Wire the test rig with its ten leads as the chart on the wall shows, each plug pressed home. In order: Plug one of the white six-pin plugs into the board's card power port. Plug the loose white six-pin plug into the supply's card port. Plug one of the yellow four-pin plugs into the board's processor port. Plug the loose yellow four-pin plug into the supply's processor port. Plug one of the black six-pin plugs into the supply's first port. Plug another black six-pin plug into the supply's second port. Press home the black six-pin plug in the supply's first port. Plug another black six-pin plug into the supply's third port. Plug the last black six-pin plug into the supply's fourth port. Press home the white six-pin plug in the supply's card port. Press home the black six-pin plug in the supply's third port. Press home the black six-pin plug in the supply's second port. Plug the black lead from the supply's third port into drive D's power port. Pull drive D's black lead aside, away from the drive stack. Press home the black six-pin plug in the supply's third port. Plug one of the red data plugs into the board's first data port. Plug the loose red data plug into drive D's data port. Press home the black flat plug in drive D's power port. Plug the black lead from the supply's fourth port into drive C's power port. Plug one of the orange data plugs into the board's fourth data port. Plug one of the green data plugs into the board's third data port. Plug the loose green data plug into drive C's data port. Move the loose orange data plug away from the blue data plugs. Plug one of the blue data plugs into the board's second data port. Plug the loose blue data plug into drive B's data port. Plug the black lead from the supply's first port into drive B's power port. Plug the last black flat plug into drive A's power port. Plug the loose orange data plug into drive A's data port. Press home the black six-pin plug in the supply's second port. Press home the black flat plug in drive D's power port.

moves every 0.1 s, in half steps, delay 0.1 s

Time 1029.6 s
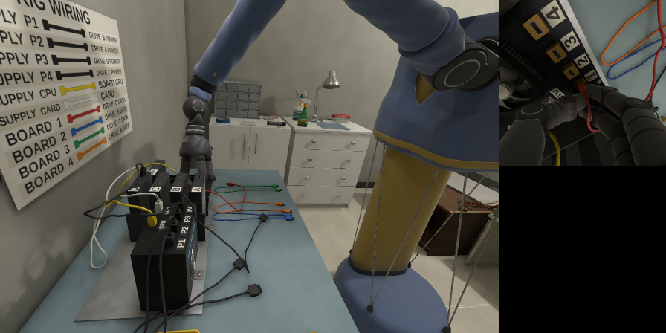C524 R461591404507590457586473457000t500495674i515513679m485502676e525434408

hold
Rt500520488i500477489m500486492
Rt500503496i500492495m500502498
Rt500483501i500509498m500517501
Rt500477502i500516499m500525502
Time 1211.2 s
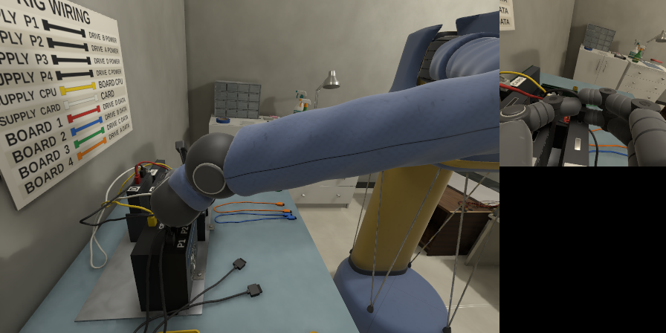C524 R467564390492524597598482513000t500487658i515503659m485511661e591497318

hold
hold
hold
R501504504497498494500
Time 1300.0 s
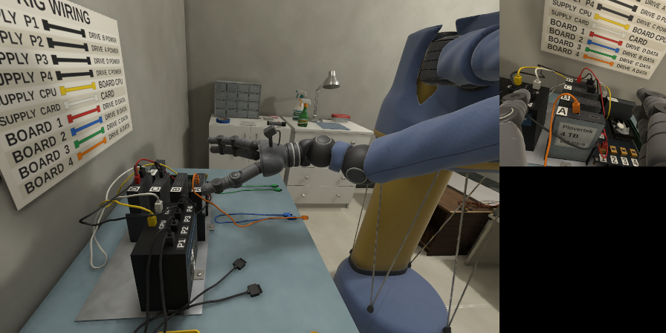C524 R479554379402518497493479597152t500409677i515591678m485591678e623480306

R499484490499528484500t500512500i500488500m500488500e533408502
R500480483497532480500e518370510
R500482486496534479500t500509499i500490499m500491499e494362523
R500482486496536479500t500507499i500490499m500490499e488370528
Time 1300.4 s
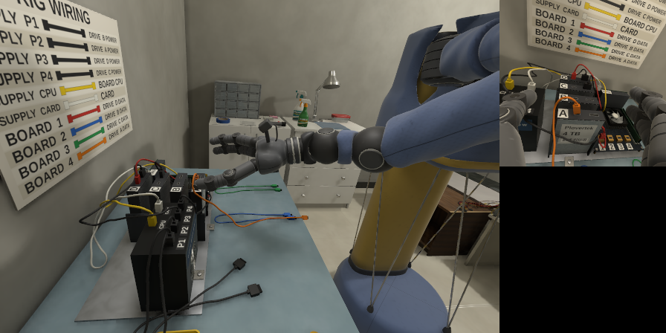C524 R478552377405528514509480598136t500420677i515579679m485579679e628465307

R499482487496536479500t500506499i500489499m500490499e483388531
R499482484493534479500t500506500i500489500m500489500
R497480486492534480500t500507500i500488500m500488500
R497480486492534480500t500508500i500487500m500487500
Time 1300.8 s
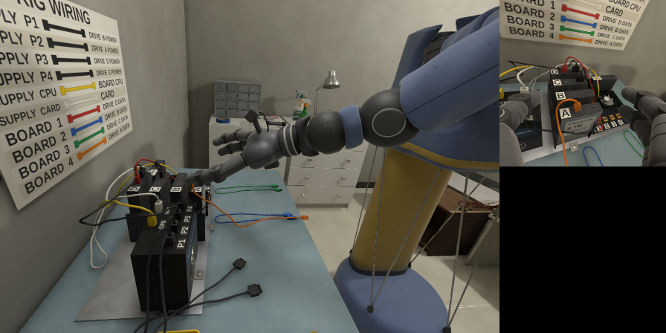C524 R478550374416542536530481593115t500428677i515565678m485566678e626441313

R496482487490534481500t500508500i500488500m500488500e459438535
R497482489489534483500t500508500i500488500m500488500e450444538
R496482490489534483500t500508500i500488500m500488500
R496482490487534484500t500509500i500488500m500488500
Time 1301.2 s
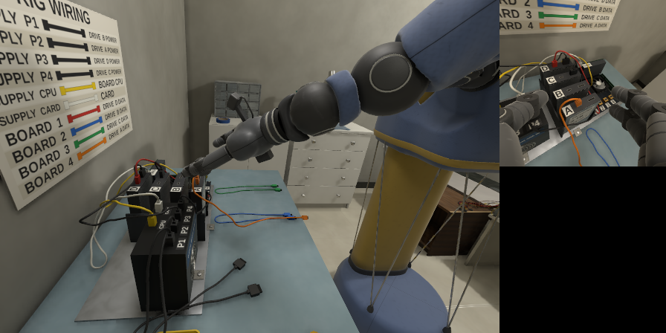C524 R477547372434555551551483584090t500438677i515550678m485550678e619426321

R496482490486534483500t500510500i500488500m500488500
R496484490485534484500t500510500i500488500m500488500
R494484491485534487500t500512500i500488500m500488500
R494486494485534487500t500512500i500488500m500488500e424476546
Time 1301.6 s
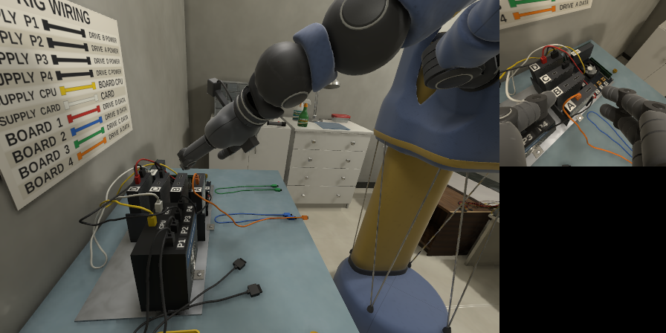C524 R477544369455567559569484571063t500450677i515535678m485536678e608416329

R494486494485534487500t500512500i500494500m500489500e420476553
R493488496483532488500t500512500i500495500m500495500e420480556
R493490496483532491500t500512500i500496500m500497500e422484557
R494492497482534493500i500499500e420484561
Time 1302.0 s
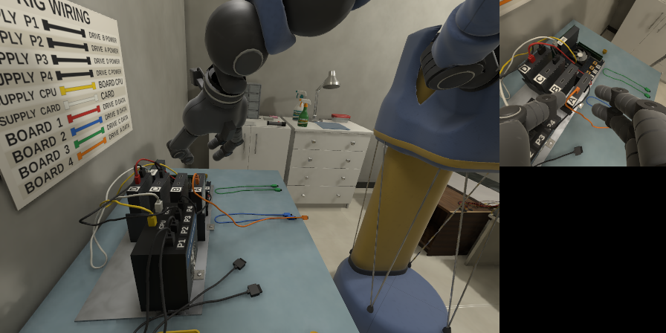C524 R475543368476577559583485554038t500465677i515526678m485525678e594409341

R494494497482534493500t500503499i500496499m500495499
R494494500482534493500t500503500i500499500m500499500
R493496501480534494500t500504499i500497499m500498499
R491498503479532495500t500510497i500494498m500494498
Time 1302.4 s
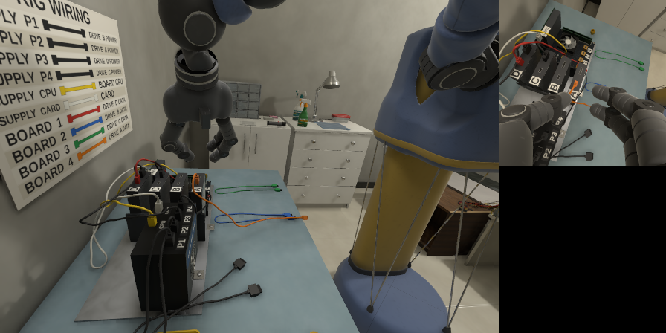C524 R474542366494585552593486533028t500472676i515523678m485522678e579403355

R493498504479532495500t500501500i500499500m500499500
R494500506480534497500t500504499i500497499m500497499
R493502504480534500500t500497502i500504502m500504502
R491504506480532500500i500503501m500504501
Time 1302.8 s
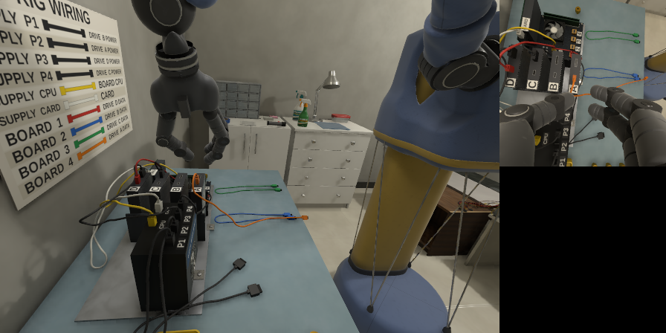C524 R472543366507592538599488511020t500477675i515520677m485519677e565399373

R493506507480532500500
R493510510480534503500
R491510511480534503500e449508583
R491510511479532504500e462508565
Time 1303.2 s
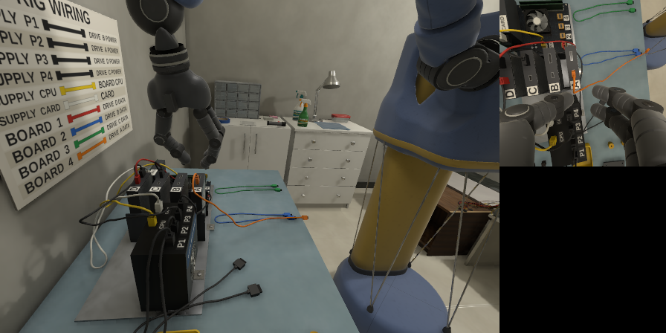C524 R470545367514597521599489487026t500475677i515523678m485523678e554397393

R493510510480532505500e472506555
R494510508482534507500e475504549
R493510510480534508500e480504542
R493512513481532510500e485502534
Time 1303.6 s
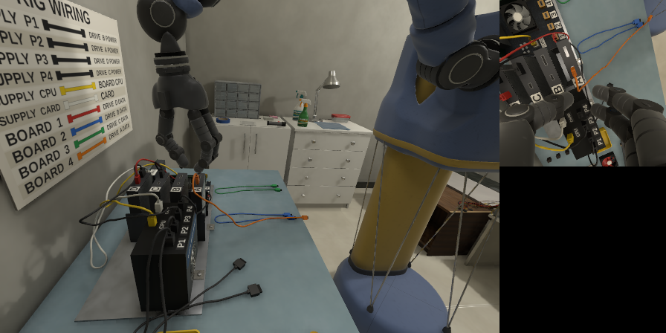C524 R468548368513599504593489465026t500475677i515523678m485523678e550395406

R494510511484530510500e488504525
R498502507489520506500e490506513
R500498503
hold
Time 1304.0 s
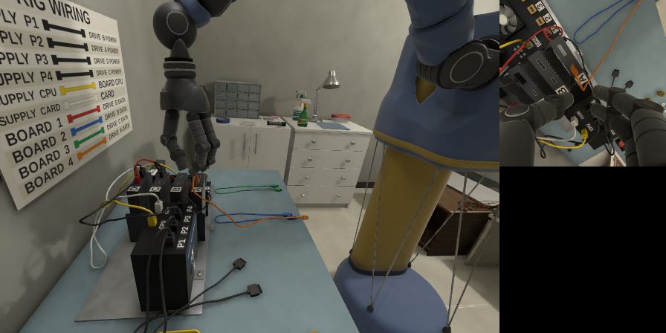C524 R467551370508599493586490450026t500475677i515523678m485523678e549393412

hold
R503514506t500503500i500498500m500498500e488522479
R503532506501500501500t500504499i500497499m500497499e486532457
R503540506503498500500t500502500i500498500m500498500e485540450
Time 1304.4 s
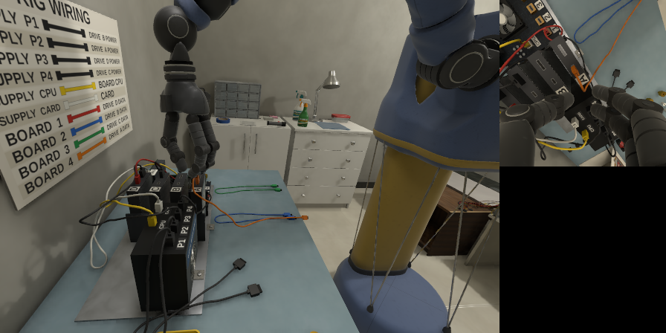C524 R467553370508599493586490450023t500476677i515522678m485523678e549394410

R503536506t500505498i500496499m500496499e486538455
R503522514t500499500i500501500m500501500e491530467
R503506520t500499501i500501501m500500501e492520480
R503498523m500501501e493514487
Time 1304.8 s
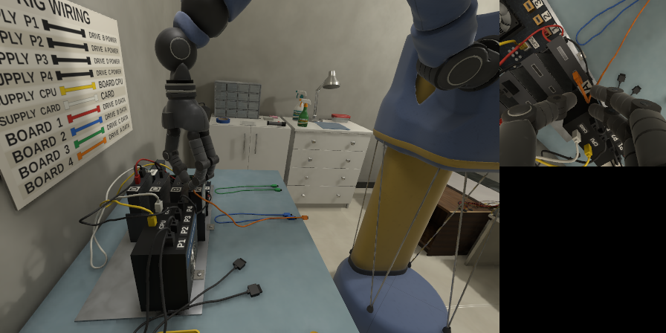C524 R467560372508600495586490450019t500479676i515520677m485520677e549399401

R504496521e493514487
R504498518500500500500e493516487
R503500517e493516487
R501500513
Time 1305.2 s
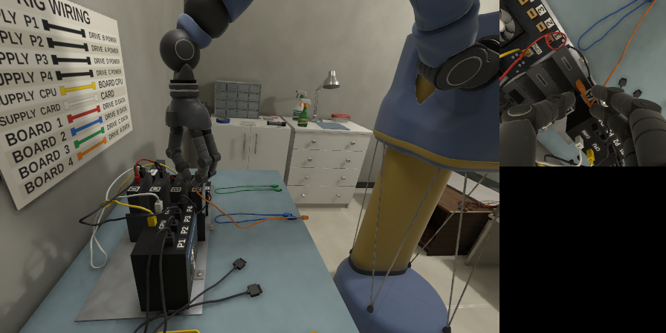C524 R467560375508600494586491450021t500478677i515521678m485521678e550399398

hold
hold
R503496503
R503496503
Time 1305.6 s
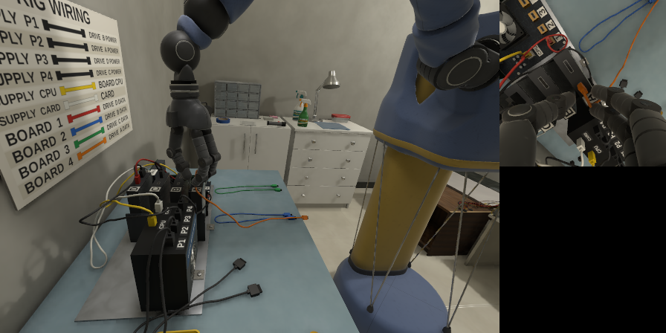C524 R467561376508600494586490450021t500478677i515521678m485521678e550399397

R504492507
R505490514e497512489
hold
hold
